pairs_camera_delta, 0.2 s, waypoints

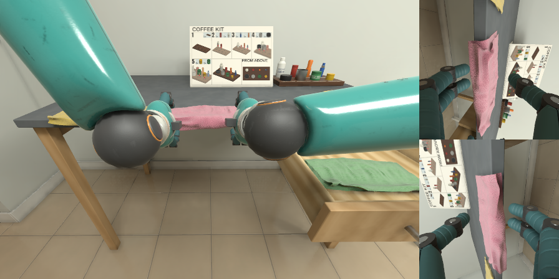R 75 -55 432, -1 -19 98, 0 98 19, 54, tips 0 -36 146, 12 35 147, -12 34 147. L -98 -52 424, -1 -21 98, 0 -98 -21, 54, tips 0 36 146, 12 -35 147, -12 -35 147. Base. Head 0 32. Camera 1061, 0 -85 -52

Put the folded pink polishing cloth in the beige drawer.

R: position x=+1 y=+5 z=+20 grip=+6 thumb thumb_x=+0 thumb_y=-3 thumb_z=+0 index index_x=+0 index_y=+3 index_z=+0 middle middle_x=+0 middle_y=+4 middle_z=+0 | L: position x=+1 y=+8 z=+22 rotation rx=+0.0 ry=+0.2 rz=+0.2 grip=+7 thumb thumb_x=+0 thumb_y=+4 thumb_z=+0 index index_x=+0 index_y=-4 index_z=+0 middle middle_x=+0 middle_y=-4 middle_z=+0 | base forward=+0 left=+0 turn_left=+0.0
